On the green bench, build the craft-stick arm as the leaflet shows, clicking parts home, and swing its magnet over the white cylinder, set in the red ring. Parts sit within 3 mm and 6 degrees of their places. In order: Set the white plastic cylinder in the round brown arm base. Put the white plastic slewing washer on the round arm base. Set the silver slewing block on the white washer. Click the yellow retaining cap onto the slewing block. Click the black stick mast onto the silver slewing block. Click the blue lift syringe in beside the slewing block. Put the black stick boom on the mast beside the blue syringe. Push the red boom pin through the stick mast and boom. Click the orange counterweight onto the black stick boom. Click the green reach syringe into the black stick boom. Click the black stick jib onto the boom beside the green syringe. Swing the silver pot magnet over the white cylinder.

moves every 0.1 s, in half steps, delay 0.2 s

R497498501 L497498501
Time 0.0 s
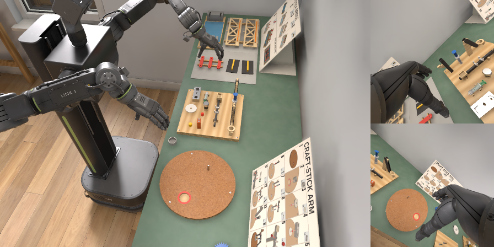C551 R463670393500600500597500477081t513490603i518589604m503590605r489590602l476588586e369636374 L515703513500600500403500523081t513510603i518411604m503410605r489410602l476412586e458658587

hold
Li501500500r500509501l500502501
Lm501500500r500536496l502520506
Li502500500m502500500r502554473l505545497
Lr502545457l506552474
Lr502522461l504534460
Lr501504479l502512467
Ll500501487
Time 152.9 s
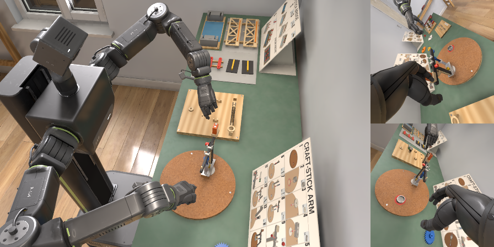C551 R486704341500600500570500571047t513510604i520569606m505569605r491534555l482533550e402657296 L508707435523597501493501600022t512485604i512437605m506464562r492466555l482467550e460655522

L467536587498450508500e440552565
L471538588498450508500e436558564
L476538586498448508500e438560556
L485538587497448510500
L494538587495448509500
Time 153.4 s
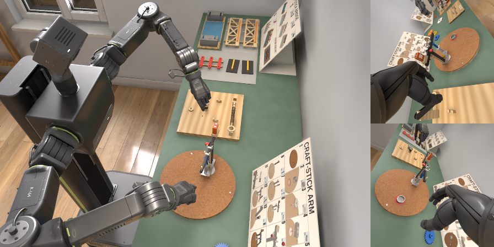C551 R486704341500600500570500571047t513510604i520569606m505569605r491534555l482533550e402657296 L502714452516599505460501592022t512485604i512437605m506464562r492466555l482467550e447665535

L506540587496448507500
L515540588494448506500
L522542588494448506500
L524542589494448506500
L527542588494448506500
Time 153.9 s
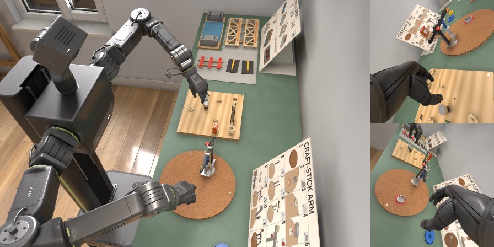C551 R486704341500600500570500571047t513510604i520569606m505569605r491534555l482533550e402657296 L502722468509599506431502572022t512485604i512437605m506464562r492466555l482467550e436674542

L527542588494448506500
L528540586493450503500
L527540584493452503500
L526540578493454503500
L522540572495458504500
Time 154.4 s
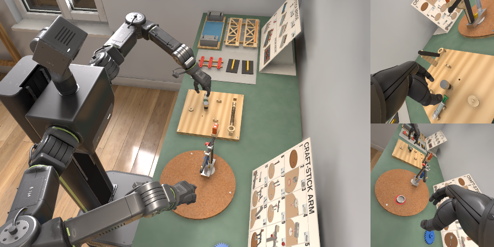C551 R486704341500600500570500571047t513510604i520569606m505569605r491534555l482533550e402657296 L507730485503600503411501545022t512485604i512437605m506464562r492466555l482467550e429679545

L516542559496466502500
L511546544499474502500
L507542527499482502500
L502528515
hold
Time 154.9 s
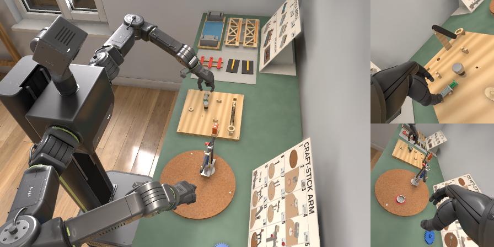C551 R486704341500600500570500571047t513510604i520569606m505569605r491534555l482533550e402657296 L511738497500600500402500522022t512485604i512437605m506464562r492466555l482467550e428681545

hold
hold
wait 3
L499498497
hold
hold
